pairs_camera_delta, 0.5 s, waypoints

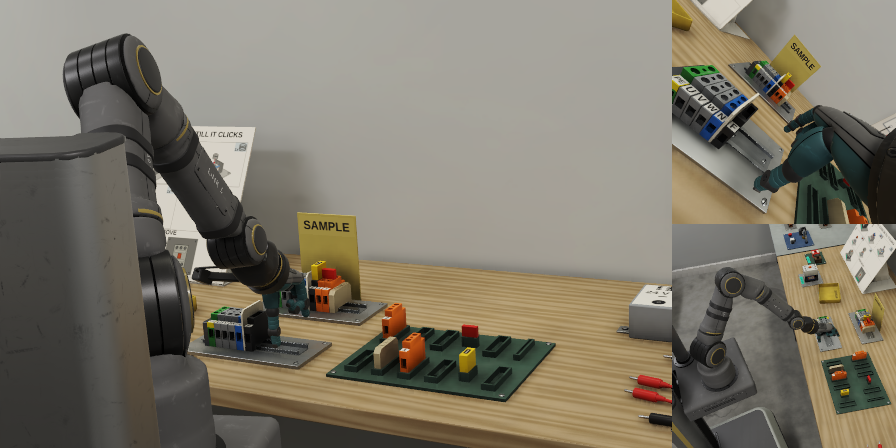R -65 146 1545, 14 90 42, 46 -43 77, 51, tips 13 -4 104, 13 82 106, 5 36 62. Base. Camera 555, -7 -97 -24

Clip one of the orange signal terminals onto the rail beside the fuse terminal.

position x=+167 y=-7 z=-107 rotation rx=+1.5 ry=+0.5 rz=-2.9 grip=-1 thumb thumb_x=+0 thumb_y=+1 thumb_z=+0 index index_x=+0 index_y=-1 index_z=+0 middle middle_x=+0 middle_y=+0 middle_z=+0 | base forward=+0 left=+0 turn_left=+0.0
